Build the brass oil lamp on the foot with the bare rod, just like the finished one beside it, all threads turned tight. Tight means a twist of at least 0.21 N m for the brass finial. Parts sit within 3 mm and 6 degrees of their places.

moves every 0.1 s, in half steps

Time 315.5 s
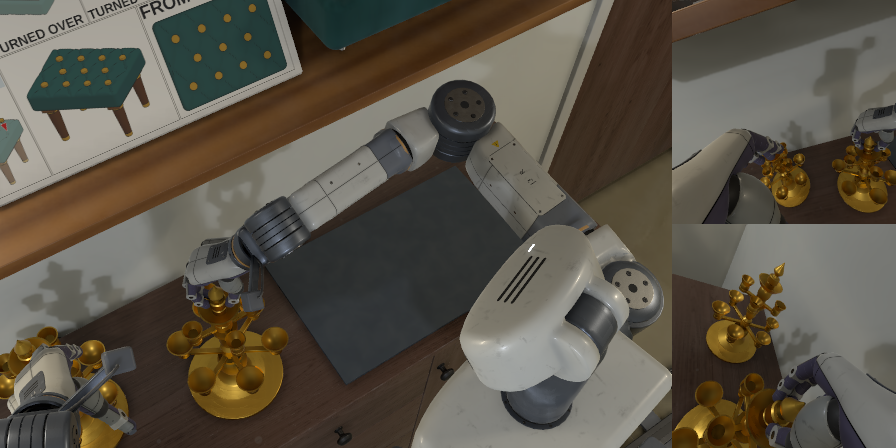C556 R454762393500600500402500520021t515529624i523565625m506564625r490542556l478541551e544709439 L432707333525594524569500427096t515512623i521394624m504394625r487393622l472396602e443722247

R498502501500620500500m500496499
R498502501500626500500t501508498i499497499m500497499e422502424
R499502503502624499500t500508498m500498499
R499502503502606499500t500507498i500498499
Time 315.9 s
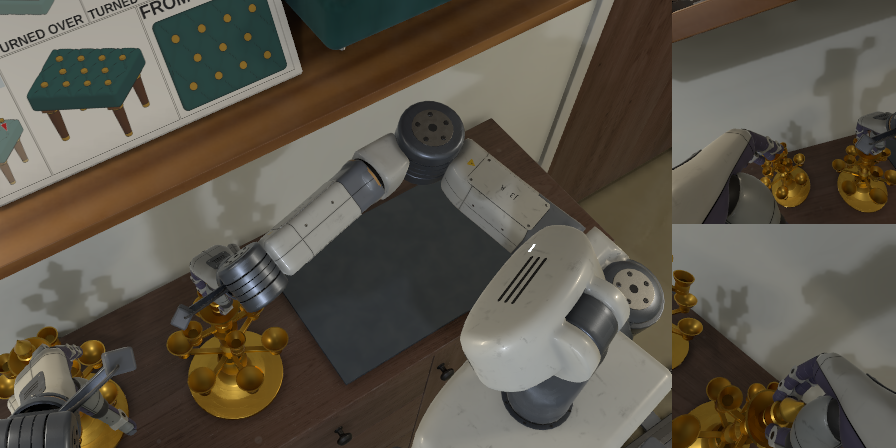C556 R454762393499600500447500585021t515528625i523564625m506564625r490543556l478542551e531708426 L432707333525594524569500427096t515512623i521394624m504394625r487393622l472396602e443722247

R501502502502584499500t501508498r500500501
R501502502499550498500t502511497i500498499m500497499
Rt503513497i499496500m500496499
Rt503515496i499495499m500495498
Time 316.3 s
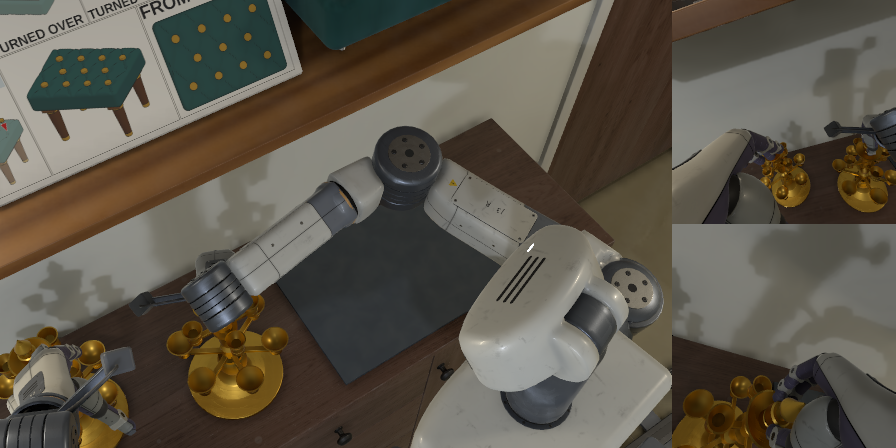C556 R454762393499600500484500599021t515528624i523564625m506564625r490543556l478542551e525710418 L432707333525594524569500427096t515512623i521394624m504394625r487393622l472396602e443722247

Rm500494498r500500499
Rt502514496m500495498
R501500502500492500500t501509498i500497499m500497499
R501500502500470500500t500502500i500499500m500499500r500500501
